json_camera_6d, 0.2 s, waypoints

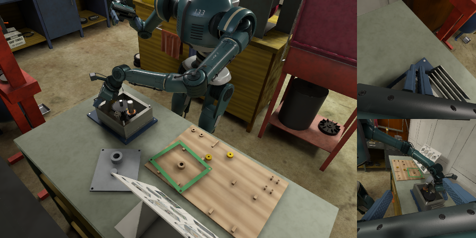R -233 -446 1122, 40 79 -45, -76 2 -65, 110. L -363 -69 1063, -66 55 51, -1 -69 73, 6. Base. Camera 800, 3 -73 -69
{"right": {"position": [-0.233, -0.446, 1.122], "rotation": [0.509, -0.607, -0.611, -0.761, 0.016, -0.649], "gripper": 0.110}, "left": {"position": [-0.363, -0.069, 1.063], "rotation": [-0.750, -0.477, -0.458, -0.006, -0.687, 0.727], "gripper": 0.006}, "base": [0.000, 0.000, 0.000]}

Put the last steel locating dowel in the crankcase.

{"right": {"position": [-0.236, -0.444, 1.122], "rotation": [0.506, -0.607, -0.613, -0.762, 0.019, -0.648], "gripper": 0.110}, "left": {"position": [-0.363, -0.054, 1.077], "rotation": [-0.771, -0.457, -0.445, -0.009, -0.689, 0.724], "gripper": 0.000}, "base": [0.000, 0.000, 0.000]}
